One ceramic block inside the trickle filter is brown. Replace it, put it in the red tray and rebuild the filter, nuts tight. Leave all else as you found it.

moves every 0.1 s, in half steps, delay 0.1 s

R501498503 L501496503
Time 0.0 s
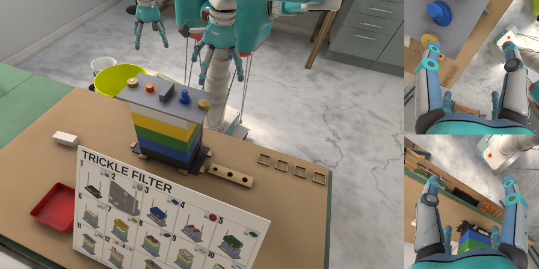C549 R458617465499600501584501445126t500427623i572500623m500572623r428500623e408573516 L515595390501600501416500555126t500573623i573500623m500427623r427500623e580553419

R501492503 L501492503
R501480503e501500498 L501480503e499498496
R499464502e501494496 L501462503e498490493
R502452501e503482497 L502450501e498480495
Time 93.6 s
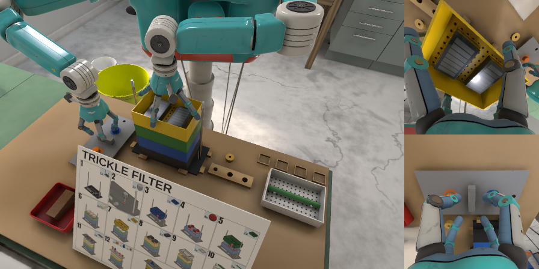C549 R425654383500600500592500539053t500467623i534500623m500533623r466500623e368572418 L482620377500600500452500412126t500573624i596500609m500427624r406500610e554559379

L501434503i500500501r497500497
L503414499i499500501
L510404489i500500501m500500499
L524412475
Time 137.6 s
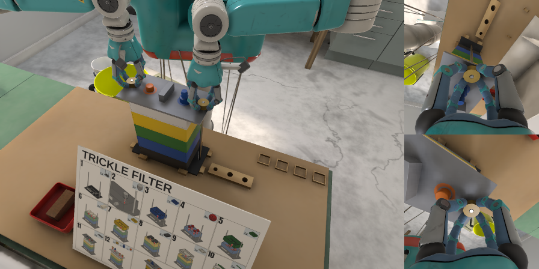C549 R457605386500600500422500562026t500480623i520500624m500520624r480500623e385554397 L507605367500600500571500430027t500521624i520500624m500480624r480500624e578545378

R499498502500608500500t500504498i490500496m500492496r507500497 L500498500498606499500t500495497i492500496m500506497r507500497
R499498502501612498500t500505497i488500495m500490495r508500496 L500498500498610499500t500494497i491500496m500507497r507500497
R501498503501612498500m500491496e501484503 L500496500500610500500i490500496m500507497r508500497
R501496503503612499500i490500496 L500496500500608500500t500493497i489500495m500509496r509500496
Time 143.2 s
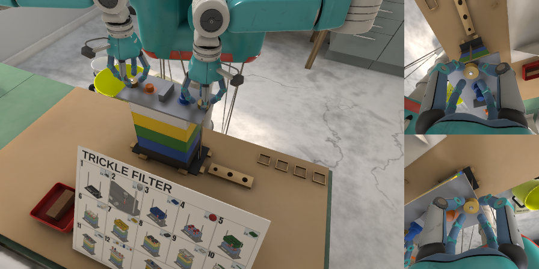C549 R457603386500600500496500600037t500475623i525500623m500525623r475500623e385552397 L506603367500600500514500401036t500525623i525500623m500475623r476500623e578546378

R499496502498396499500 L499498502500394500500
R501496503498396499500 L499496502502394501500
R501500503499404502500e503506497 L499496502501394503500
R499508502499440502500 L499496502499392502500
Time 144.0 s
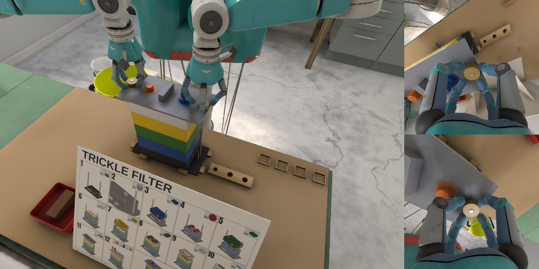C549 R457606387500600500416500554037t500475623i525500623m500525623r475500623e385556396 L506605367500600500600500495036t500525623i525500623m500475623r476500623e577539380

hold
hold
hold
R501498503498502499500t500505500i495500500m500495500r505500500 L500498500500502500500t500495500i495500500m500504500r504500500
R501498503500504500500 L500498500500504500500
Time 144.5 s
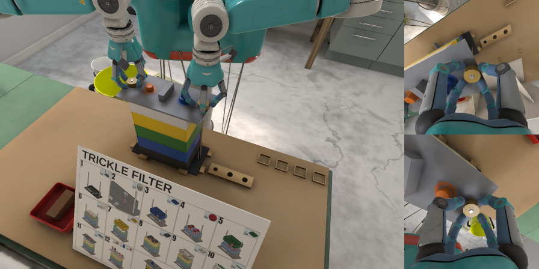C549 R457605387500600500416500555035t500476623i525500623m500524623r476500623e385556396 L507606367500600500600500494035t500524623i524500623m500476623r476500623e577539380

R501498503500506500500t500505500i495500500r505500500 L499498502500504500500t500495500i495500500m500505500
Rt500505500i495500500m500495500r505500500 L499496502500512500500t500495500i495500500m500505500r504500500
R499496502500502500500t500503499i496500499m500496499r504500499 L499496502500548500500t500501500i499500500m500505500r504500500
R499496502500508500500t500505497i491500496m500492496r508500496 L500498500500586500500t500499499i498500499m500501500r500500501
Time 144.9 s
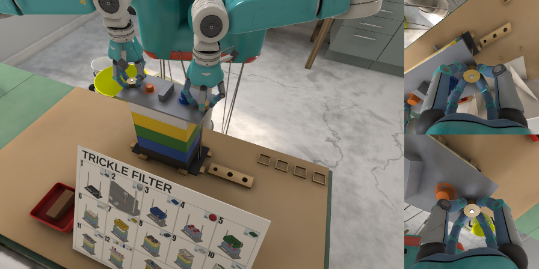C549 R457605387500600500418500557027t500480624i521500624m500520623r481500624e385556396 L507606367500600500599500485026t500520624i520500624m500481623r480500623e577539380

R499498502500544500500t500506496i490500495m500491495r509500495 L500498500498604499500t500495498i493500497m500504498r504500498
R499498502500582500500t500506497m500492496 L501498503498608499500t500491496i488500494m500510495r509500495
R499496502500600500500r508500497 L501498503498608499500t500493497i489500495m500509496r507500496
R499496502501602498500i492500497 L499496502499608497500i490500496
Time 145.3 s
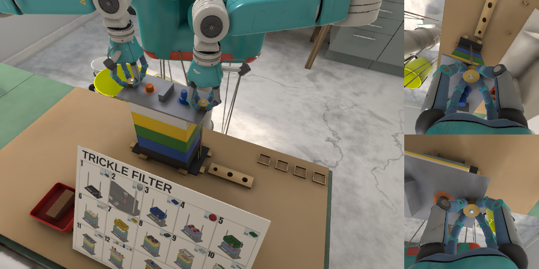C549 R457606387500600500448500585025t500481622i519500623m500519622r481500623e385556396 L507606367500600500561500421024t500519623i520500623m500482623r482500622e578542379

R499496502501604498500 L500496500499608497500r506500498
R499496502500604500500e502486501 L500496500498608499500
R501496503502604501500 L500496500500608500500t500494498i489500496m500509496
R501496503503604499500t500507497i490500495m500491496r510500495 L502496501500608500500t500493497i488500495m500511495r508500497
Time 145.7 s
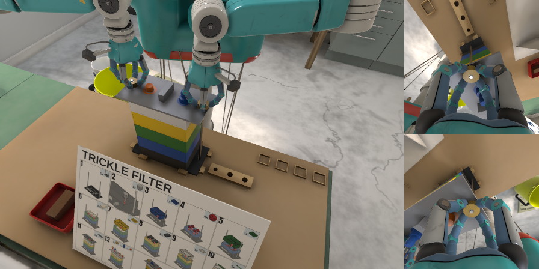C549 R457606387500600500531500595025t500481623i519500623m500519622r481500623e385553397 L507606367500600500476500403024t500519623i519500623m500482623r482500622e578546378

R499496502501604498500t500506498i492500496m500493497r508500496 L500496500498608499500t500492496i487499494m500512494r510499495
R499496502500604500500i491500496m500492497r509500496 L501496498498608499500r510499495
R501496503500604500500t500505498i492500497m500493497r508500496 L501496498498608499500i487499494r510499495
R501496503501604498500t500506498m500492497r509500496e497486503 L501496498498608499500t500492497i487499494r510499496
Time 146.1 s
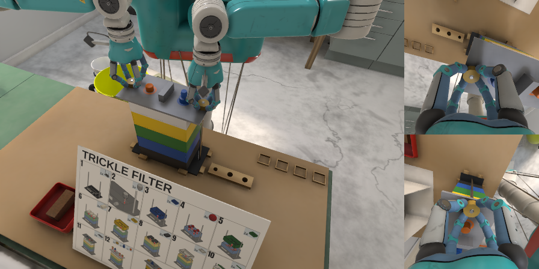C549 R457606386500600500584500554025t500481623i519500622m500519622r481500623e385553397 L507606367500600500418500442023t500519622i519500623m500482622r482500622e578548378

R501496503501602498500t500505498m500493497r508500497 L501496498498606499500
R499496502503602499500 L498496499500606500500
R499496502503604499500 L498496499500608500500
R501496503500604500500t500506497i491499496m500491496r510499495 L498496499498608499500i487499494r510499495
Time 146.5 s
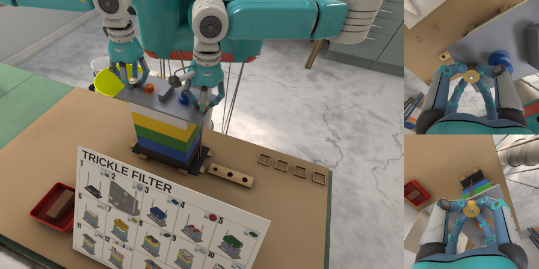C549 R457606386500600500596500471025t500481623i519500623m500519622r481500623e385550397 L507606367500600501404500528023t500519623i519500623m500482622r482500622e578551377

R501496503500604500500i492499496m500493497r508499496 L498496499498608499500i487499494r510499495
R501496503501604498500i491499496m500492497r509499496 L498496499500608500500i487499494r510499495
R499496502501604498500t500507497i490499496m500491496r510499495e501484504 L498496499500610500500i487498494r510499495
R501496503501604498500i489499495m500489495r512499495 L498496499497610501500i487498494r510498495
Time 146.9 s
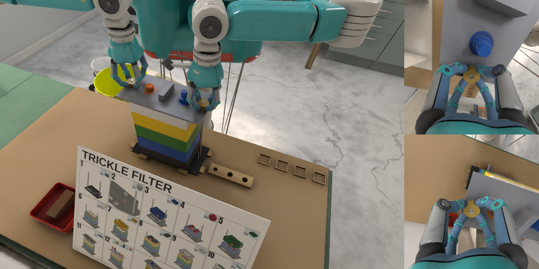C549 R457606387500600500548500413025t500481622i519500623m500519623r481500623e385548398 L507606367501600500454500589023t500519623i519500623m500482622r482500622e578553377

R501496503501604498500t500508497i488499495m500488495r512499495 L498496499497608501500i487498494r510498495
R501496503501604498500i488499495r512499495 L497496501500606500500t500491496i487498494r510498496
R500496500500604500500i488499495r512499495 L497496501500608500500i487498494r510498496
R500496500500604500500i488499495r512499495 L497496501498602499500i487498494r510498496
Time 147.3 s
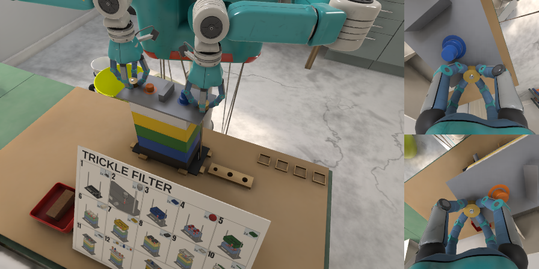C549 R457606387500600500483500401025t500481623i520500623m500519623r481500623e385547398 L507606367500600500522500598024t500519623i519500623m500482622r482500622e579554377

R502496501501606498500 L497496501498564499500i487498495r510498496
R500498500501598498500 L497496501500526500500i487498495r510498496
R499498502500562500500 Li487498494r510498495
Li487498494m500511495r511498495
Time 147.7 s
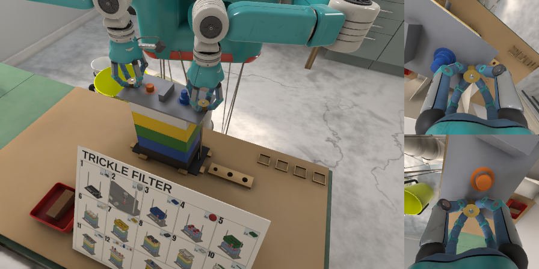C549 R457606387500600500422500438023t500481623i518500622m500518622r481500623e386545398 L507606367500600500557500582024t500519623i519500623m500482622r481500622e578555377

R499498502500506500500 Li487498494r511498495
Li487498494r510498496
R499496502t500506497i492499497m500492497r509499496 L499494502t500493497i490498496m500509496r508498497
R499486502t500502499i497500499m500497499r503500499 L499486502t500498499i497499499m500503499r503499499
R499474502t500499500i501500500m500501500r499500500 L499474502t500501500i501500500m500499500r499500500
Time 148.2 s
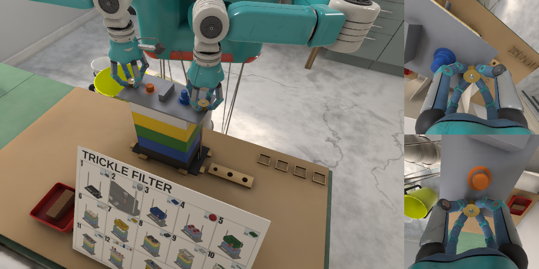C549 R457606387500600500421500439024t500481623i519500623m500518623r481500623e386545398 L507606367500600500557500582024t500519623i519500623m500482622r481500622e578555377

R499460502t500498500i502500500m500502500r498500500 L499458502t500502500i502500500m500498500r498500500
R497448503t500497500i503500500m500504500r497500500 L503448503498500499500t500502500i503500500m500497500r497500500
R483438506500494500500t500489500i512500500m500512500r488500500 L517440506500494500500t500509500i511500500m500490500r490500500
R465432509500486500500t500481500i519500500m500520500r481500500e472464543 L535430509500486500500t500517500i518500500m500482501r482500501
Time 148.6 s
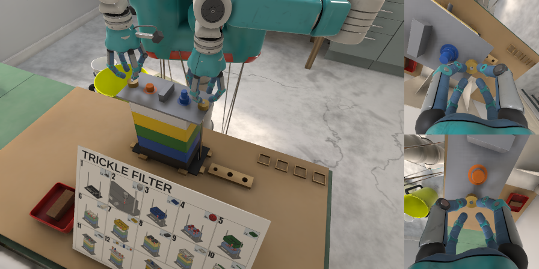C549 R456597387500600500420500439029t500478623i521500623m500521623r479500623e385541400 L507597367500600500557500582029t500522623i521500624m500480623r479500623e578551378

R438446513500476500500t500476500i526500500m500526500r475500500 L565444515500476500500t500523500i524500500m500475501r475500501
R416466520500470500500t500478500i523500500m500523500r477500500 L584466520500470500500t500523499i523500499m500475500r476500500
R408478520499468502500i516500500 L591478518500468500500t500515499i516500499
R417480517499470502500m500508500 L584480516500470500500
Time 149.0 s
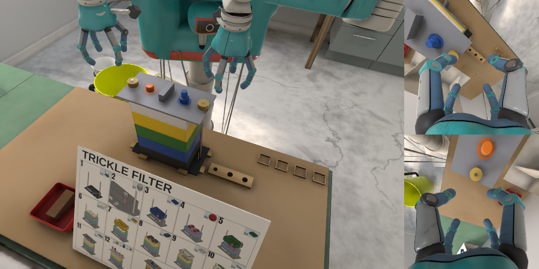C549 R439587390500600500435500424085t500450623i548500623m500548623r452500623e372537418 L524587370500600499538501593084t500549623i548500623m500452623r452500623e595544381

R438484512500476500500t500498500 L563484514502476501500t500502500i504500500e559486524
R459490508500484500500 L541490511503484499500
R479494505 L520494503
R493496502501498503500
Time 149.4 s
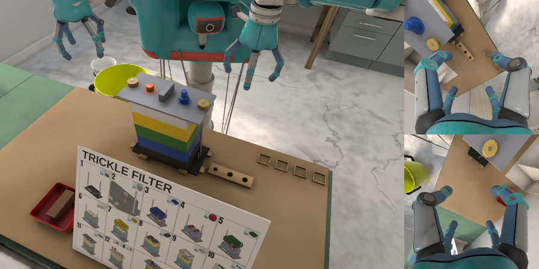C549 R430585392501600499445500416090t500448623i551500623m500551623r449500623e367537428 L534585372500600500526500597090t500552623i551500623m500449623r449500623e604542385

hold
R502498501500500500500
hold
hold
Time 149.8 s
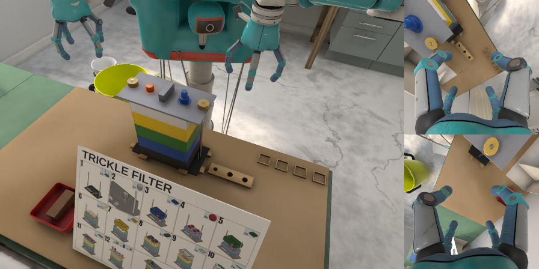C549 R430584392500600500445500416090t500448623i552500623m500551623r449500623e367537428 L534585371500600500526500597090t500552623i552500623m500449623r449500623e604542385

hold
hold
hold
hold
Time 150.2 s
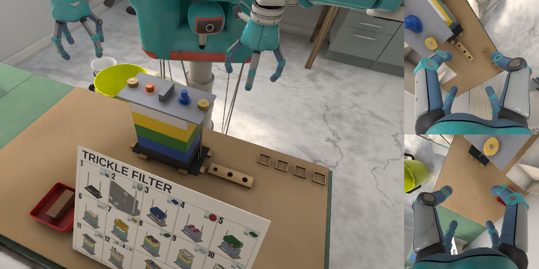C549 R430585392500600500445500416090t500448623i552500623m500551623r449500623e367537429 L534585371500600500526500597090t500552623i552500623m500449623r449500623e604542385

hold
hold
hold
hold
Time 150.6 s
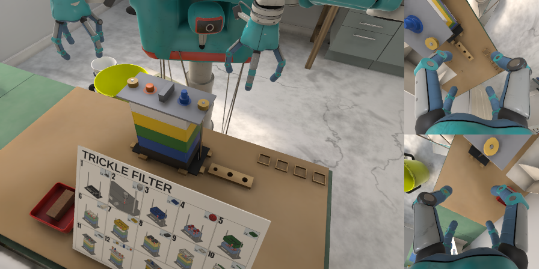C549 R430585392500600500445500416090t500448623i552500623m500551623r449500623e367537429 L534585371500600500526500597090t500552623i552500623m500449623r449500623e604542385

done
